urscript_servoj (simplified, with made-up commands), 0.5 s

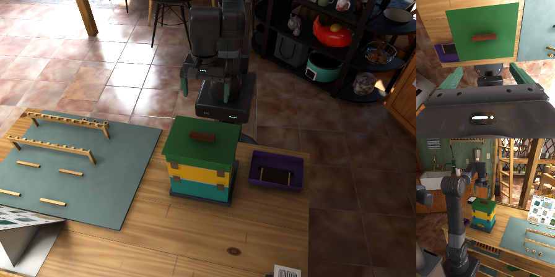R joints -10 18 62 0 100 10, 513 13 1282, 0 0 -100, 0 -100 0, 110. Torso joints 489. Base. Camera 1162 173 1893, -62 -15 -77, -22 98 -1
servoj([-0.1739, 0.3117, 1.0896, -0.0013, 1.7407, 0.1727])
rq_move(1)
set_torso([0.489])
set_base([0.000, 0.000, 0.0000])

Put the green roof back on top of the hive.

servoj([-0.1739, 0.3080, 1.0891, -0.0006, 1.7469, 0.1732])
set_base([0.000, 0.000, 0.0002])
